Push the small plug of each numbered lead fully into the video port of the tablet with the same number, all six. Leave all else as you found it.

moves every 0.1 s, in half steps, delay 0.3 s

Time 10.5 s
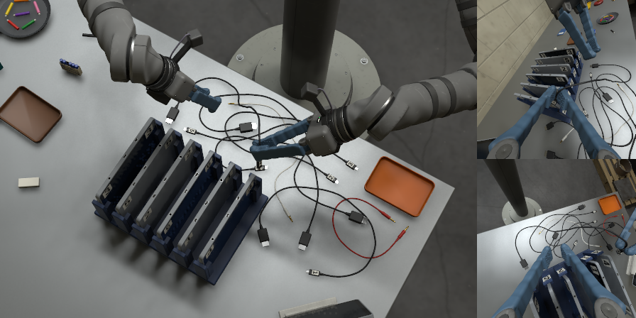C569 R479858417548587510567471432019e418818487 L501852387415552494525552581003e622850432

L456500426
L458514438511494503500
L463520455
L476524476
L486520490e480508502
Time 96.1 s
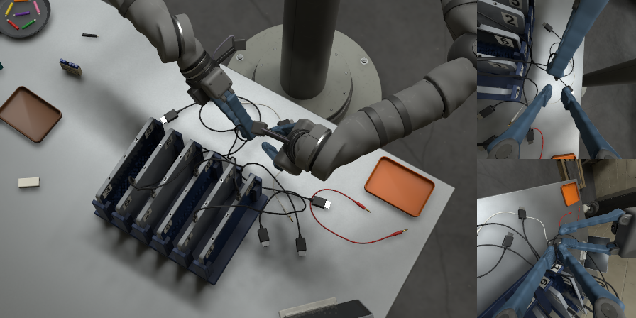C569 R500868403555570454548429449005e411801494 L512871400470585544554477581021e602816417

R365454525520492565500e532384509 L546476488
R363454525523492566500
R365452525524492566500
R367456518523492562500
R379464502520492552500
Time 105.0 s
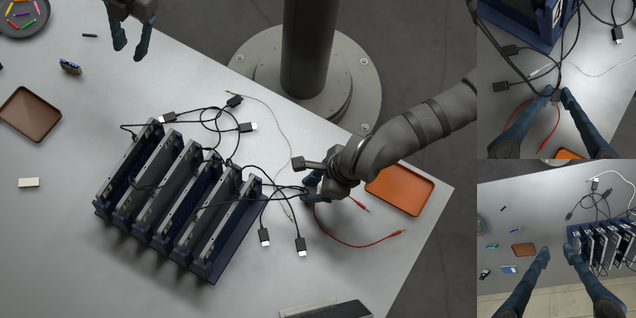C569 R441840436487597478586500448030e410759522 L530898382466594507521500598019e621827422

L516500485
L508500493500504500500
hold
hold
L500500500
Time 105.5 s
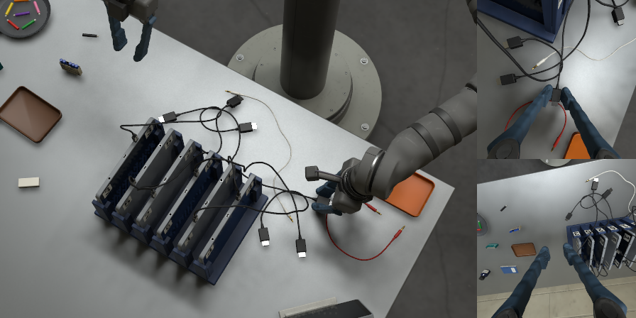C569 R441840436487597478586500448030e410759522 L536898377467594511530500595019e621825422

hold
hold
L500498500
L500492500
L502482499
L510468497500504500500
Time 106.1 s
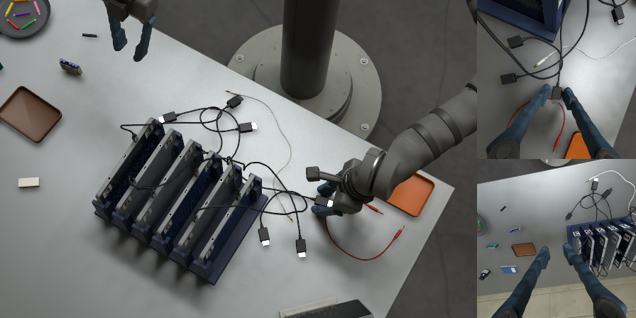C569 R441840436487597478586500448030e410759522 L536897377467594511531500595030e621825422

L522460497500510500495
L548464493500520500500
L573472492500528500491
L593484488500536500500
L598492486500538500500
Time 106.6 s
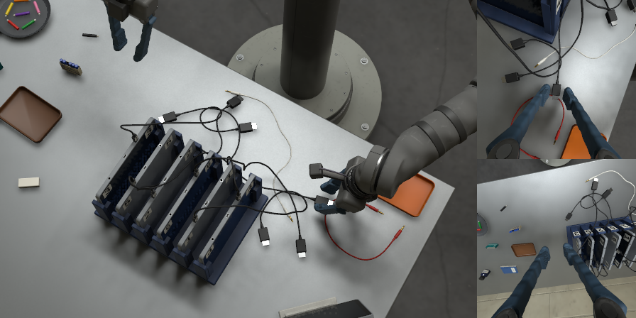C569 R441840436487597478586500448030e410759522 L538892376468594512534500594030e622823422

L584496489500534500500
L565500493502526499500
L539498496
hold
hold
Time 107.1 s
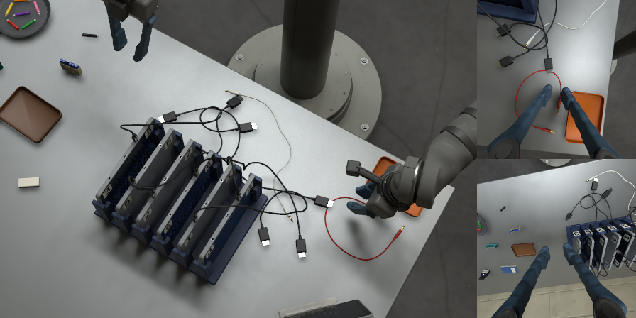C569 R441840436487597478586500448030e410759522 L556890374471594519555500584021e629819424

hold
hold
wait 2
L502488506
L506472513500500500503
L514444525
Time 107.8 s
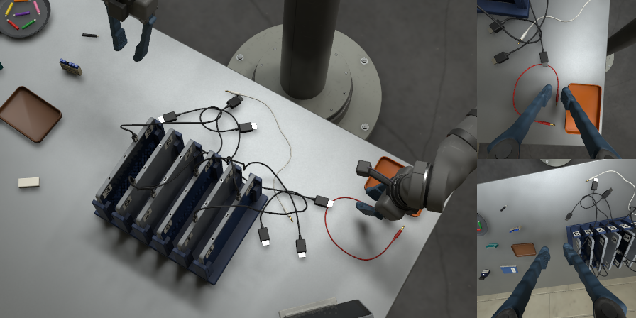C569 R441840436487597478586500448030e410759522 L559889374472594520558500581021e630818424

L522422537500500500506
L529402546
L530394551500502500507
L530392551
L527398548
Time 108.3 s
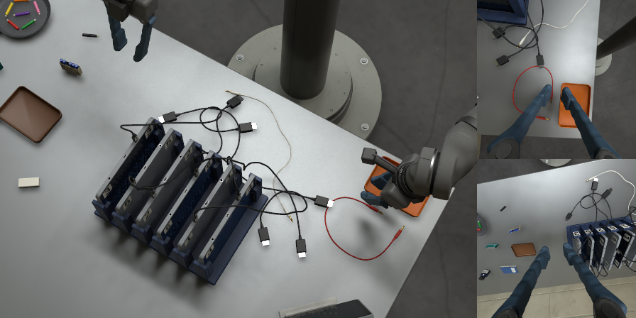C569 R441840436487597478586500448030e410759522 L561882377472594520558500581022e635814426

L523418539
L515440529
L510464518
hold
hold
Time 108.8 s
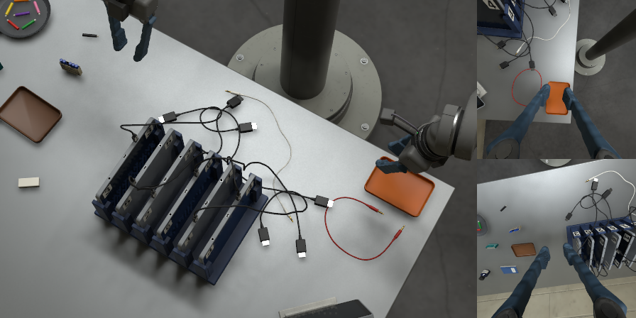C569 R441840436487597478586500448030e410759522 L567860387472594519559501581029e645806432

hold
hold
hold
hold
hold
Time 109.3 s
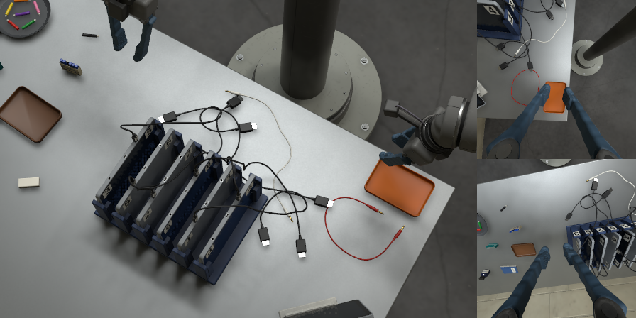C569 R441840436487597478586500448030e410759522 L568857389472594520559500581029e646804433

hold
hold
hold
hold
hold
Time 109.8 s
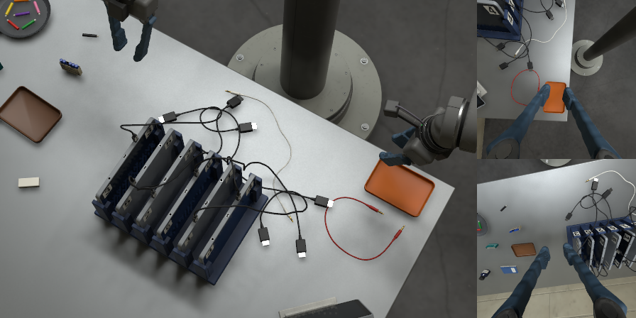C569 R441840436487597478586500448030e410759522 L568857389472594520559500581029e646804433

done
